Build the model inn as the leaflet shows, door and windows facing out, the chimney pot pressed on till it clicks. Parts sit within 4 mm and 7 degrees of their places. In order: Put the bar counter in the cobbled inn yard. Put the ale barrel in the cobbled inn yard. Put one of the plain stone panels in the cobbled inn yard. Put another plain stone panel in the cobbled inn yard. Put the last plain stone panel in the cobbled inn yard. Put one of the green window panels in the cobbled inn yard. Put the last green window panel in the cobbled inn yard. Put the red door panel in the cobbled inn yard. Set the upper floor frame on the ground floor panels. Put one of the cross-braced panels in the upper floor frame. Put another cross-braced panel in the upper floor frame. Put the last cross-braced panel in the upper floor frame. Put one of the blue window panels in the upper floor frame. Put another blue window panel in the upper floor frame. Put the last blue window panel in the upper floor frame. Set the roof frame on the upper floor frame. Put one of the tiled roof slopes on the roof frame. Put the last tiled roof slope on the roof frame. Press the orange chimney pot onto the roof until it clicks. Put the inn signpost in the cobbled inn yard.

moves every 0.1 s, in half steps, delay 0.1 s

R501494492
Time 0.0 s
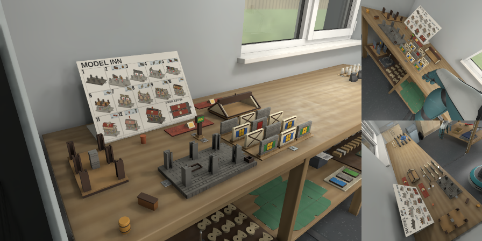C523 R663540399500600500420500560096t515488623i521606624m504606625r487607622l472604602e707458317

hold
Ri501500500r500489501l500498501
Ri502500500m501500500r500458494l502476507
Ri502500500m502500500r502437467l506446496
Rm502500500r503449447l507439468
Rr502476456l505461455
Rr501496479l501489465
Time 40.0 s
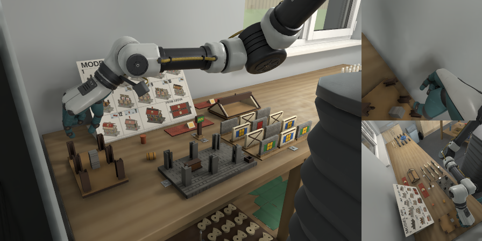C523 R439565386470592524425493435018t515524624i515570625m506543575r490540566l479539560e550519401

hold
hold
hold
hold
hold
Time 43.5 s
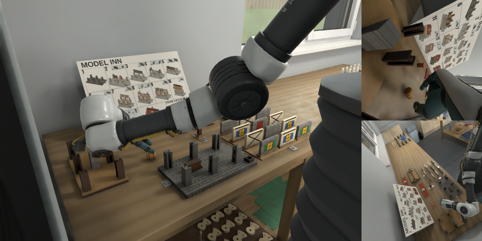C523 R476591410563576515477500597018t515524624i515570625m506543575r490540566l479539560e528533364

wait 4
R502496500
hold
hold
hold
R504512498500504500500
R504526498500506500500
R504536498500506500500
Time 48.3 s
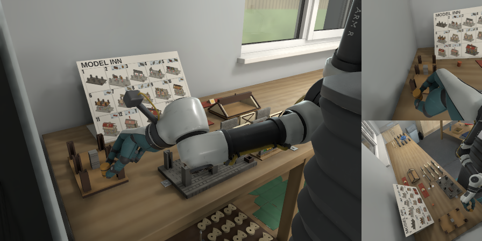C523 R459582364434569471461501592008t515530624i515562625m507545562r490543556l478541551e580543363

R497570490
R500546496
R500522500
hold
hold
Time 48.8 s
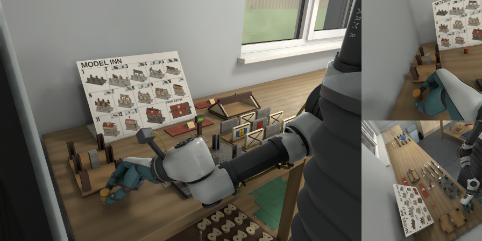C523 R459595362430564468459500591008t515530624i515562625m507545562r490543556l478541551e578544362

hold
hold
hold
R496498500
hold
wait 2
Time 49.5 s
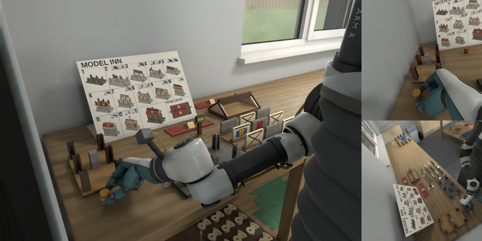C523 R458595362430564469459500591008t515530624i515562625m507545562r490543556l478541551e578544362

R500498498496500498500
R500500498492498495500
R500502500490496493500
R500504500492496493500
R500504500492496493500
R500504500492496493500
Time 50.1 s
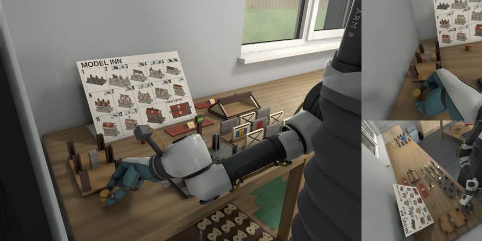C523 R458596362434565462457509590008t515530624i515562625m507545562r490543556l478541551e578544363

R500504500492496493500
R500508500494496496500
R498512498496498498500
R500514498
R500508498
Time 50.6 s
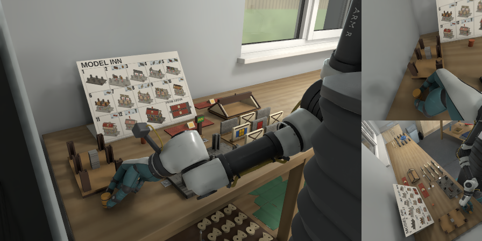C523 R458598362437565458455514588008t515530624i515562625m507545562r490543556l478541551e577544364

hold
hold
Rt500504499i501495499
Rt499500500i500499500
Rt500498500i500502500
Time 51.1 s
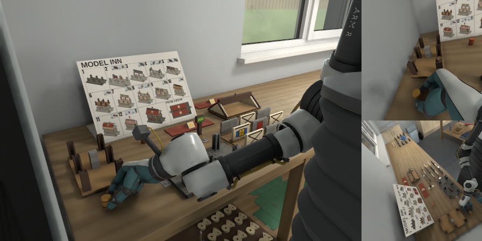C523 R459599362437565458455514588009t515529624i515562625m507545562r490543556l478541551e577544364

Rt500496500i499505500
Rt500496500i499506500
hold
Rt501500500i499505501
Rt500501500i499505501
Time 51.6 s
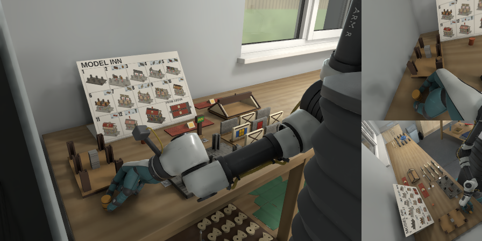C523 R459599362437565458455514588015t515525624i515565625m507545562r490543556l478541551e577544364

Ri499506501
Ri499506501
Ri499507501
hold
Ri499507501
R502500500
R512496507i499507501
R521486514
R521466514
R513446509i500500499m500499502r500499502l500499501
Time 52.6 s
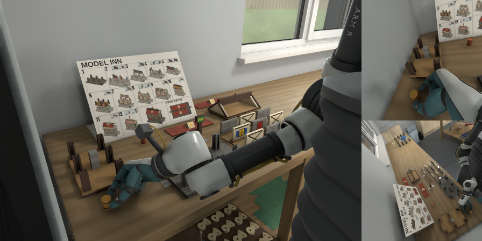C523 R462596364437565458455514588018t515525624i514573626m507545562r490543556l478541551e580542367

R506430502i501497499m500499507r500498504l500499503
R502424498t500499500m500499509r500499503
R500436496i500498500m500499507r500499506l501499506
R498452498m500500505l501499504
R498474498l500500503
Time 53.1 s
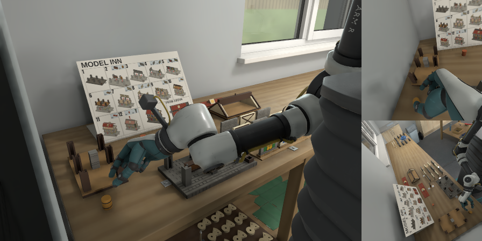C523 R463581365437565458455514588017t515525624i515570625m507543572r490541563l479539557e583540373

Rr500500502l500500502
Rm500500501r500500502
hold
Rl501500501
Rr500499501
hold
Rt500496501i500505501m499500505
Rt500485502i502517502m499503521
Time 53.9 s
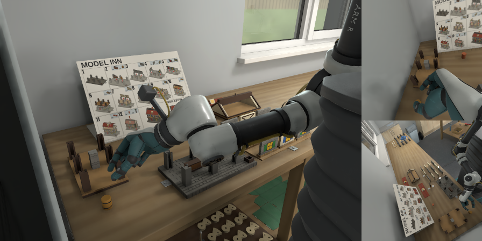C523 R463580365437565458455514588020t515522625i515573626m506543577r490540566l479539559e583539373

Rt500473501i505527501m498524542
Rt500469498i507526499m499555545
Rt500477497i506520497m500554529
Ri504510497m502541508
hold
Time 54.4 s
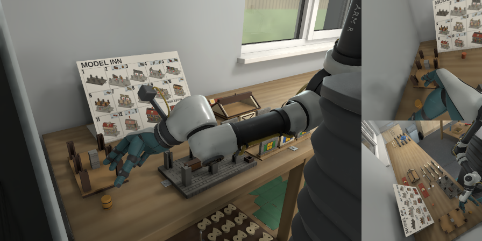C523 R462580365437565458455514588096t515489623i522603625m505599626r490540566l479539559e583539373

Rm501507499
R498496496502500498500t500505501i501496500m500493500
R493492487508494495500t500516502i501490500m500487501
R486486477517488489500t500516501m500487500
R476476464527478482500t500512500m500488500
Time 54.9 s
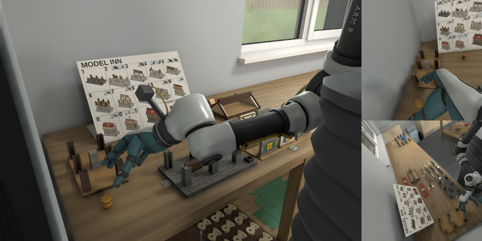C523 R461579362443571460451510587074t515503625i524592626m506592625r490540566l479539559e581541371

R469470454536472476500t500509500i500493499m500488500
R466468447540470475500t500512500i500490500m500488500
R468470448540470477500t500512500i500489500m500488500
R475474456533476482500t500510500i500489500m500488500
R482480469525482488500t500509500i500488500m500495500
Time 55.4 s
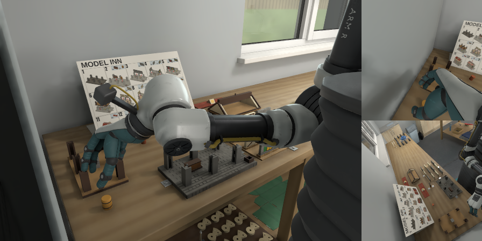C523 R455573352464589473434496575045t515517625i524579626m506575625r490540566l479539559e568546355

R491490483515490493500t500502500i500495500m500495500
Rt500503500i500495500
Rt500502499
Rt500507499i500495499m500496499r500501498l500500498
Rt500502500i500498500m500499500r499500500l500499500
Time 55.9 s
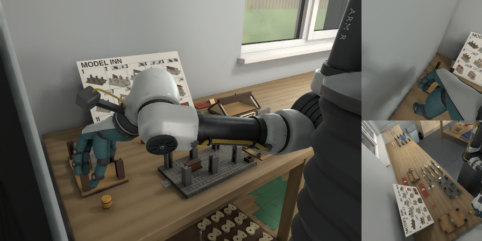C523 R454572351467592477431493572030t515525624i524569625m506569625r490540565l479539559e566546352

Ri500500499l500500501
Ri500501500m500502500r500500501l500500501
R502498496t500499500i500501500
hold
hold
R500498498
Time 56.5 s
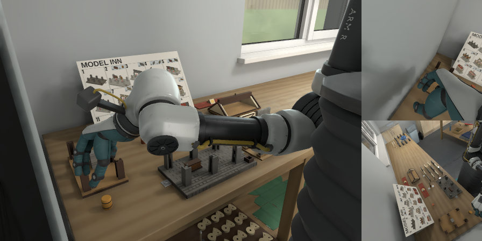C523 R454572350467592477431493572032t515523624i524570625m506571625r490540566l479539560e566546351

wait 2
B496500495
B484501481
B470503463
B460504450
B459504450
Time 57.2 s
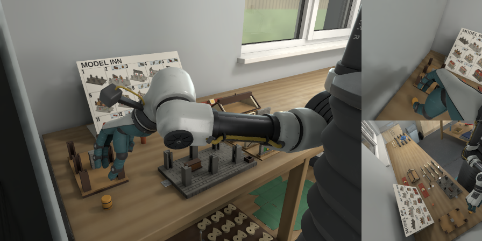C523 R474573366465592481439494579032t515523624i524570625m506571625r490540566l479539560e582546354

B466503459
B481502478
hold
hold
hold
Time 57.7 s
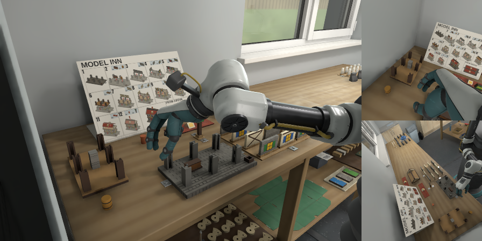C523 R484573373464592483444494583032t515523624i524570625m506571625r490540566l479539560e594546355

hold
hold
hold
hold
hold
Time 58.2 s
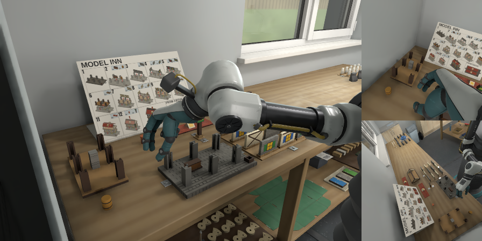C523 R485572373464592483444493583032t515523624i524570625m506571625r490540566l479539560e595546355

hold
hold
R483500491504492494500
R463502481509482489500
R438506472514470479500
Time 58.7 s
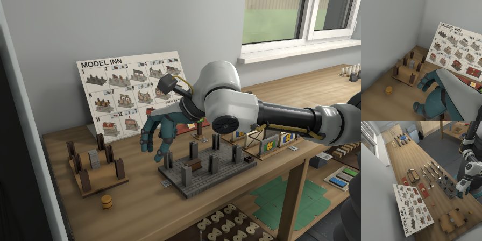C523 R480573371470594484437493578032t515523624i524570625m506571625r490540566l479539560e591546354

R420512464518462473500
R409514458522456471500
R411516458524456474500
R421528460524460476500
R434542467519466481500
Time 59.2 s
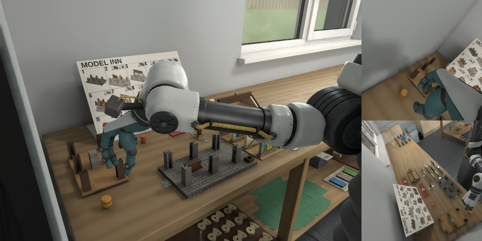C523 R462578363494600494415498553032t515523624i524570625m506571625r490540566l479539560e565541345

R460552477513478489500
R483548489506490496500
R498532496502496500500
hold
hold
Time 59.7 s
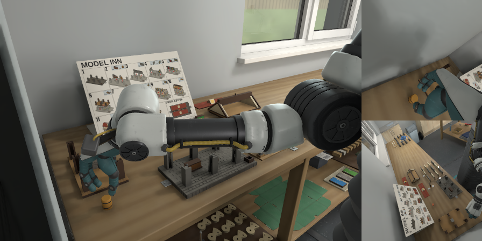C523 R457588360500600500410500543032t515523624i524570625m506571625r490540566l479539560e559538343

hold
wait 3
R504496500
hold
hold
hold
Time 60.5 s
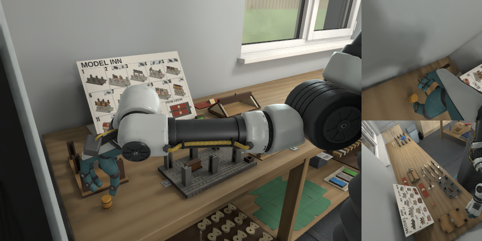C523 R457588360500600500410500544032t515523624i524570625m506571625r490540566l479539560e559538343

R502512498
R502530498502502500500
R504542498
R502538498
R502522498
R502508498500500500500
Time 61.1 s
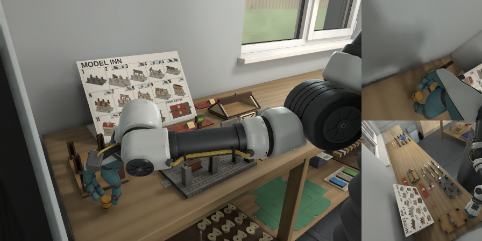C523 R457596361500600501410500544032t515523624i524570625m506571625r490540566l479539560e559538343

R502498498
hold
hold
Rt500505500i500495500m500496500
hold
Rt500505500i500495500m500496500
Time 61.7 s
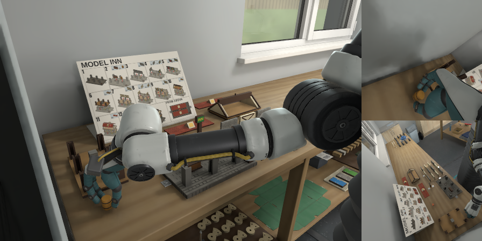C523 R457597360500600500410500544026t515527624i524567625m506568625r490540566l479539560e558538343

Rt500504500i500495500m500496500
Rt500504500i500495500m500496500
Rt500504500i500495500m500496500
Rt500499500i499500500m500496500
Rm500496501
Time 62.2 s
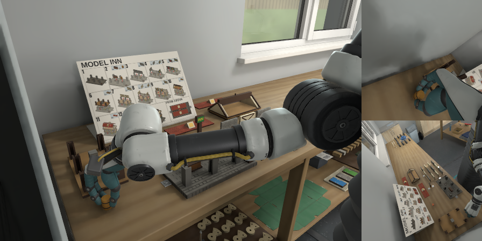C523 R457597360500600500410500544018t515529625i524563626m506562625r490540566l479539560e558538343

Ri500500499m500495500
Rt500507498i500496499m500500499
Rt501510498i500495499r500500497l500500498
Rt500507499i500497500
R502484498r500500497l501500497
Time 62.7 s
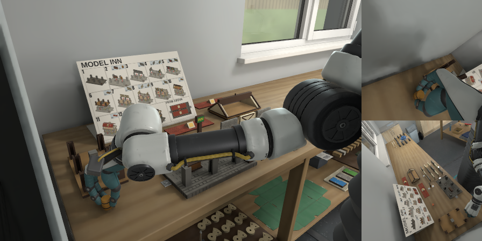C523 R457596360500600501410500544016t515531624i524563626m506562625r490540563l479539558e558538343

R502466498i499495499m500498500r500500497
R512442505500502500500t501505499l501501498
R527422516500506500500m500498499r500501498l500501498
R550424530500510500500t502506498r500501498
R575446545500516500500t502507498i499495498l500501498
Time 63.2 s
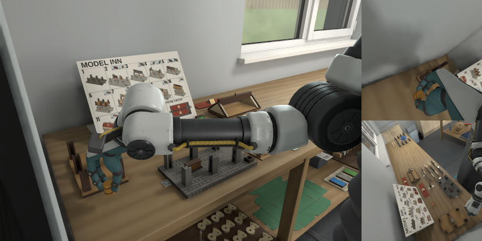C523 R464582365500600500413500549016t515531624i524562626m506561624r491541560l479540555e563540345

R590470556500520500500t502508498i499494498r499501498
R598484561500522500500r499501498l500501498
R598488559500520498500
R598492559500520498500r500501498
R596492559500522498500l500500499
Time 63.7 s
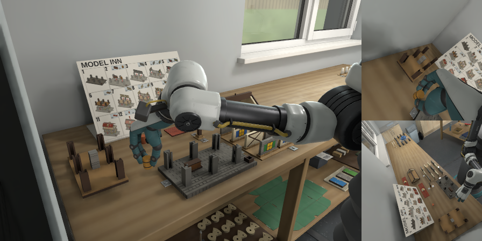C523 R487579380500600500423500563016t515531624i524562626m506561624r490542557l478541552e583545357

R596492561500522500500
R598490561500522500500
R598492561500522498500
R596494559500522498500
R594496559502520498500
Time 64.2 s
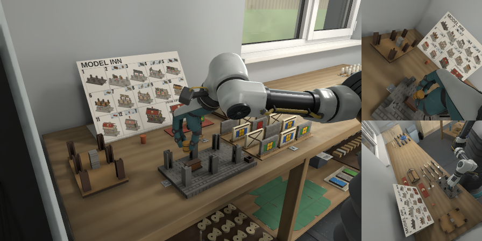C523 R511578395500600500436500577016t515531624i524562626m506561624r490542557l478541552e605540378

R586512554502520500500
R573540545500516500500
R548556529500512500500
R525556514500506498500
R506540500
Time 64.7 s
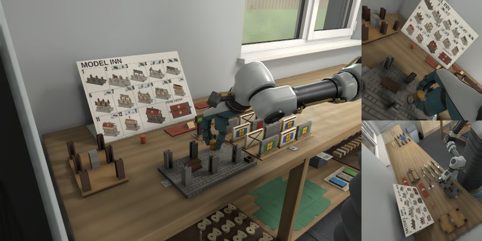C523 R525588404500600500444500583016t515531624i524562626m506561624r490542557l478541552e619531389

hold
R498504498
hold
hold
hold
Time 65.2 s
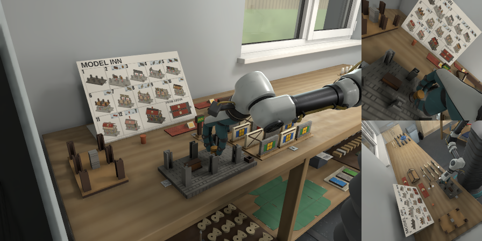C523 R525590404500600500444500583016t515531624i524562626m506561624r490542557l478541552e619532387

Ri498493498m500499500
hold
R496498498
hold
R496498498
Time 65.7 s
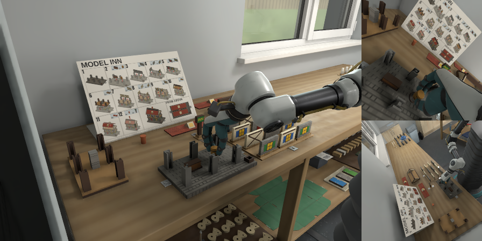C523 R524590404500600500444500583016t515531624i523562626m506561625r490542557l478541552e619532387

hold
hold
R500498496502500502500
R500498496506500506500
R500500496505500508500
R500500496506500506500
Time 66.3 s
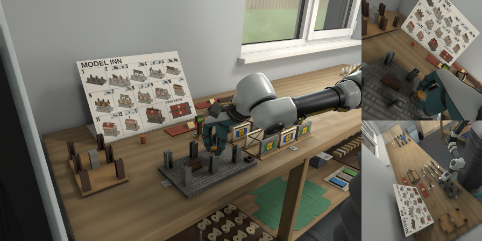C523 R524590404496600503444496583016t515531624i523562626m506561625r490542557l478541552e620533385

R500504498504500504500
R498506498
R498510500
R498510498
R498510498
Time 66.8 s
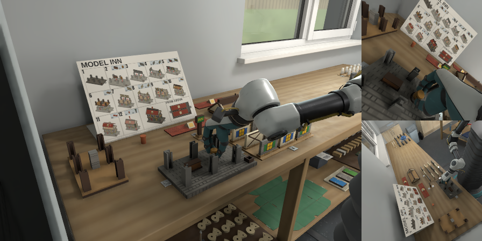C523 R524593404495600504444494583016t515531624i523562626m506561625r490542557l478541552e621534383

R498508498
hold
hold
hold
Rt501505499i500495499
Rt500502500i500498500m500499500
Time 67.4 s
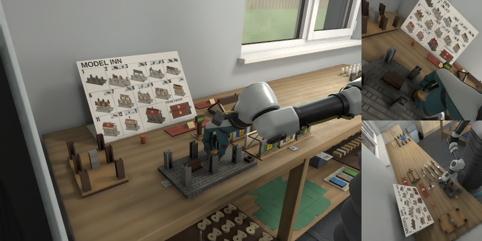C523 R524594404495600504444494583016t515531624i523562626m506561625r490542557l478541552e620534383

Rt500499500i500501500m500501500
Rt500497500i499503500m500504500
Rt500495500i499505500m500506500
Rt500494499i500506499m500506500r500500503l500500502
Rt500497500r500499504l501498505
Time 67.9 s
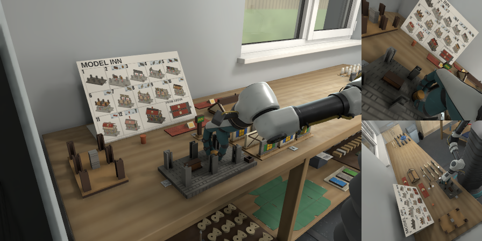C523 R524594404495600504444494583024t515527625i523566626m506566625r490542557l478541552e620534383

Ri501502500l500499504
Rr500497504
Rr500498504l501499503
hold
Rr500500502l501499503
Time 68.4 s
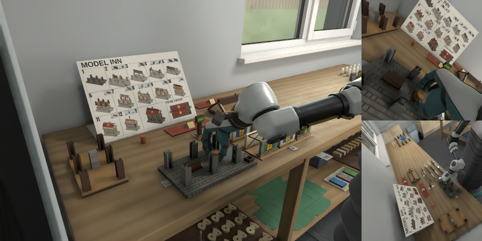C523 R524594404495600504444494583029t514525625i524569626m506569625r490539564l479539558e620534383

R498494498r500501502
R498478498
R498460498
R492440499500498500500
R484430505500494498500
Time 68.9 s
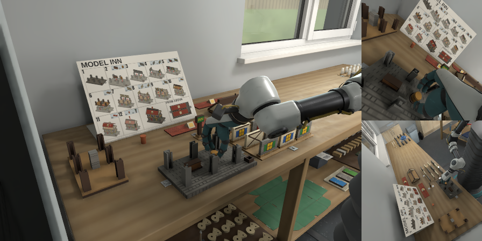C523 R524587404495600504444494583029t514525625i524569626m506569625r490540566l479539560e621532387

R463430515498484496500
R446440524498476496500
R444454524498476496500
R459468517498482498500
R477480508
